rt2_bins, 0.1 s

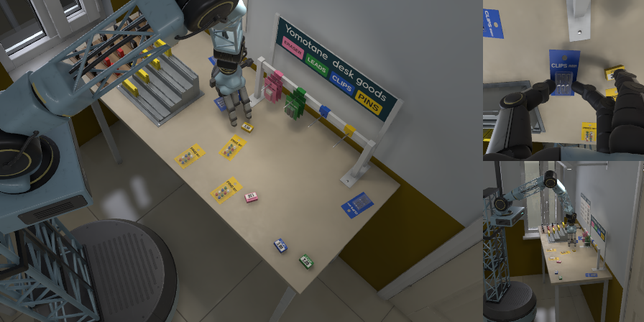R 660 252 912, 2 12 -99, 20 -97 -11, 28, tips 0 -27 175, 30 99 175, 0 25 177, -30 97 175. Base. Camera 303 -620 2087, 23 45 -86, 92 -39 4

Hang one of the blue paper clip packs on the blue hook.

0 130 115 132 137 119 129 233 128 128 128 128 128 128 128 128 128 128 128 128 128 128 128
